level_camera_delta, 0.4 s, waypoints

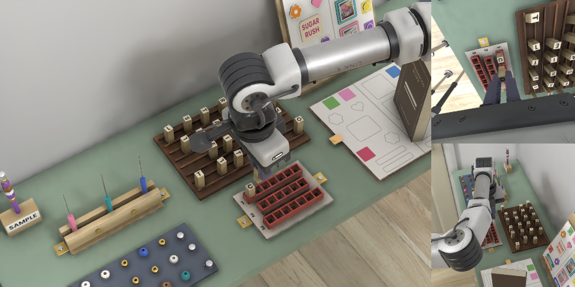R 53 938 674, 12 99 8, -55 0 84, 11. Camera 1769, -2 79 61, 100 2 0

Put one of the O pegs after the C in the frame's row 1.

R500504499499500500496
